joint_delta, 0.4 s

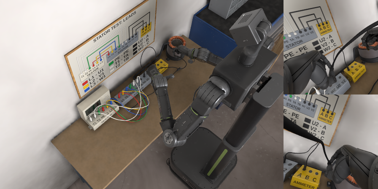R joints -5 15 -26 121 -16 -48 52, 487 -80 1014, 47 33 -82, 88 -18 44, 2, tips 15 28 91, 15 48 92, 5 37 53, -9 36 47, -18 35 42. L joints 2 32 -20 124 30 -49 26, 473 111 1039, 24 -43 -87, -91 21 -35, 2, tips 14 -29 90, 15 -48 92, 6 -38 53, -9 -36 47, -18 -35 43. Torso joints 881. Base. Camera -161 885 2383, 37 -38 -85, -71 -70 1

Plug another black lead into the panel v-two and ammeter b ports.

R594465480427560442608498t502517489i504485489m500500500r500500500l500500500 L677509445330801466405498t503482488i504516489m500501501r500501501l500500500 B500500500
